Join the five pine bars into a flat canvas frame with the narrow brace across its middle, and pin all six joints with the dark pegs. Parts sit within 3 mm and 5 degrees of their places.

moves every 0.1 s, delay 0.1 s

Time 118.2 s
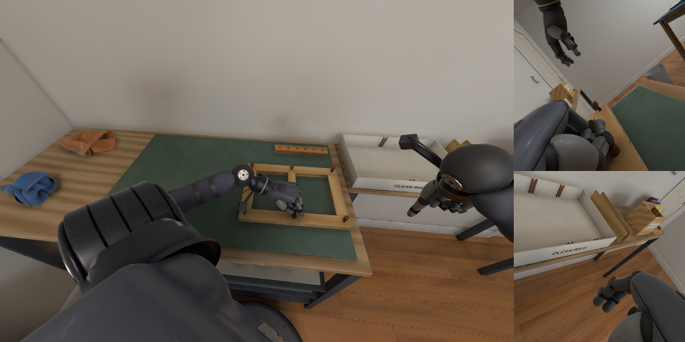C547 R602597312500600500590500543057t515510624i524582625m507583625r490541566l478539559e616569232 L533634329550586486417551521000t536429596i520457564m506460564r490462558l478463554e419612311

Lt497508508
Lt497509509
L501511500t496510510
L502500498t496512511i500500499
L503488496t496513511i499500500
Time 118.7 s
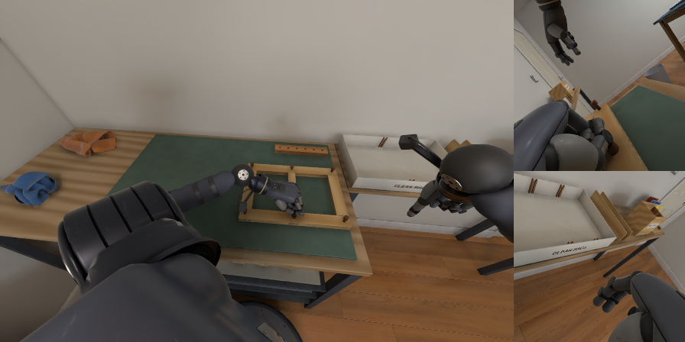C547 R602597312500600500590500543057t515510624i524582625m507583625r490541566l478539559e616569232 L533634329549586486416551521000t535429597i520457564m506460564r490462558l478463554e419612311

L503483501501499500500t496513509
L502483510501497499500t500503502i500500501
L501488523501494500500t502496497i501500500
L502494535500492500500t503494495i501500500
L503497543500491500500i500501500
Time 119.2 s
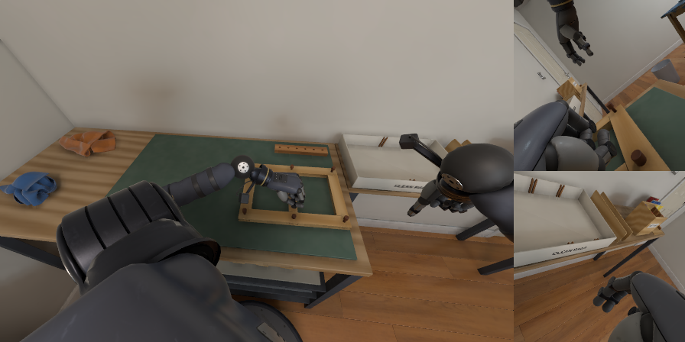C547 R602597312500600500590500543057t515510624i524582625m507583625r490541566l478539559e616569232 L534627335549587490415550516000t533438605i520457564m506460564r490462558l478463554e419609315

L503499547500490500500i500501500
L502499548500489500500
L503500547501489500500t500499500
L503500547501489500500
L503500546500489500500
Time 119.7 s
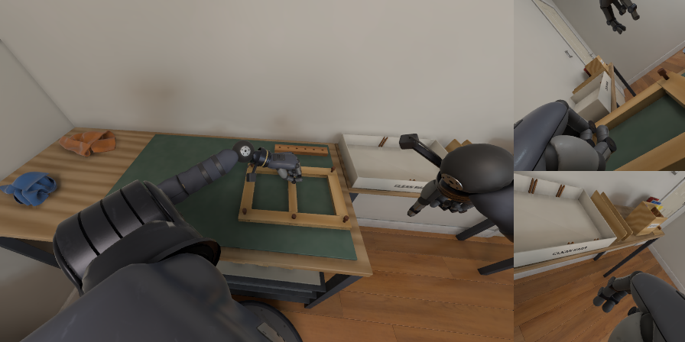C547 R602597312500600500590500543057t515510624i524582625m507583625r490541566l478539559e616569232 L536626361550587499413550500000t535436602i521458564m506460564r490462558l478463554e425609320

L503501543500490500500
L502502538501492500500
L502503528501494500500
L501504518500495500500
L501503509
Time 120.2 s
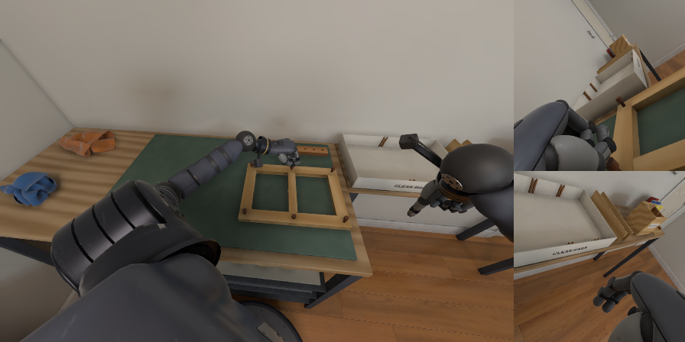C547 R602597312500600500590500543057t515510624i524582625m507583625r490541566l478539559e616569232 L537627381550587507414550487000t535436602i521458564m506460564r490462558l478463554e433609325

L500501503
hold
hold
L499504499501500500500
L499510500
L499514501501500500500
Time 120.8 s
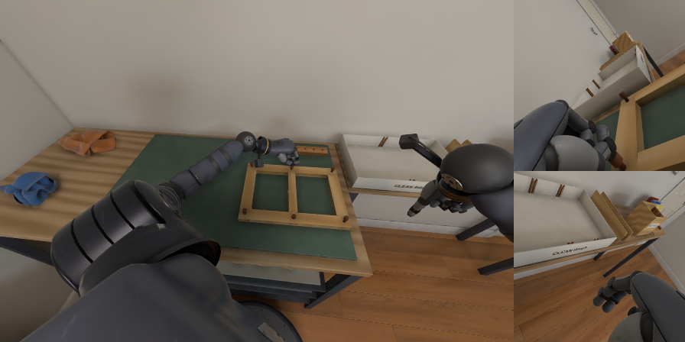C547 R602597312500600500590500543057t515510624i524582625m507583625r490541566l478539559e616569232 L537629382549587508415550486000t535436602i521458564m506460564r490462558l478463554e434610326

L499516502
L498519502
L498519502
L499519501
L501517500500500502500t498505505
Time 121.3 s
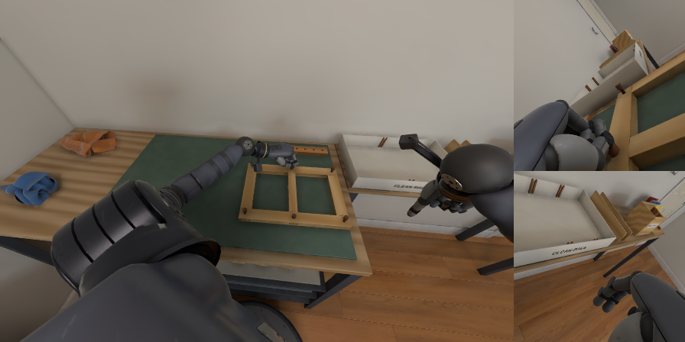C547 R602597312500600500590500543057t515510624i524582625m507583625r490541566l478539559e616569233 L536634384551586509415551486000t536429596i521458564m506460564r490462558l478463554e435612325

hold
Lt497507507
L502513500t497508508
L503502499t496509509
L506489498t496510509
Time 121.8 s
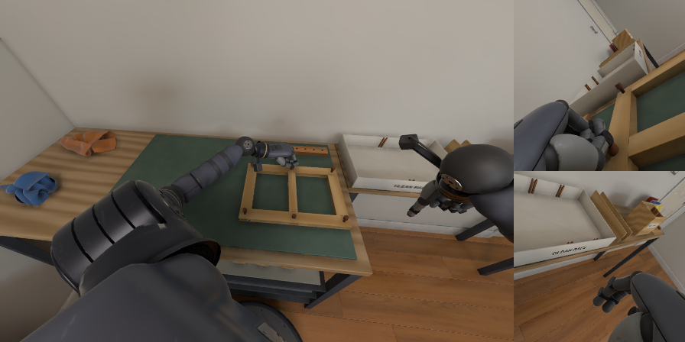C547 R602597312500600500590500543057t515510624i524582625m507583625r490541566l478539559e616569233 L536634384550586508415551485000t535429597i521458564m506460564r490462558l478463554e435612325

L510484498t497510508i499500500
L516483497t499502502i500500499
L529488496t502497498i501500500
L542493496t502496496i501500500
L550497496
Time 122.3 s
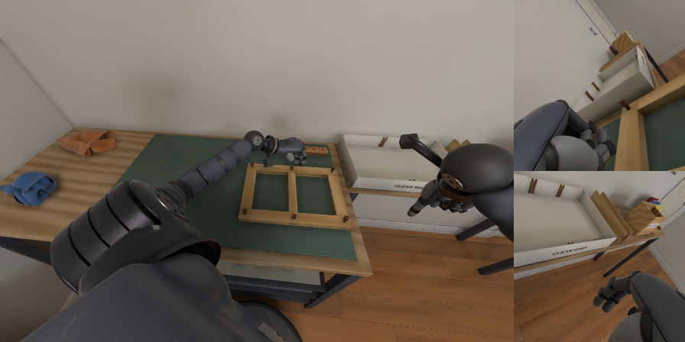C547 R602597312500600500590500543057t515510624i524582625m507583625r490541566l478539559e616569232 L547627382549587509414550486000t533437604i521458563m506460564r490462558l478463554e439610328

L552499496
L549500495
L544501495
L534502496t500499500
L523503498
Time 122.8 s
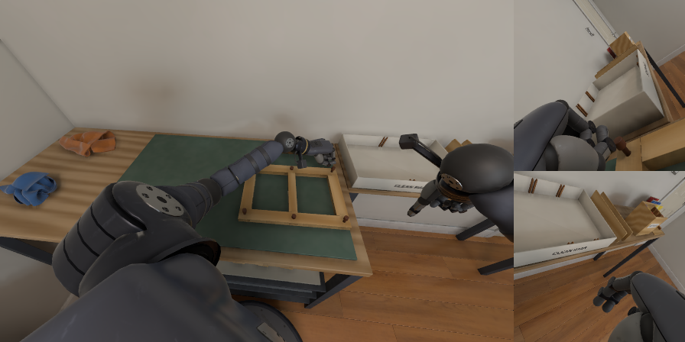C547 R602597312500600500590500543057t515510624i524582625m507583625r490541566l478539559e616569232 L572627379549587508414550486000t534436602i521458563m506460564r490462558l478463554e461612331

L512502499
hold
Lt500499499
hold
hold
hold
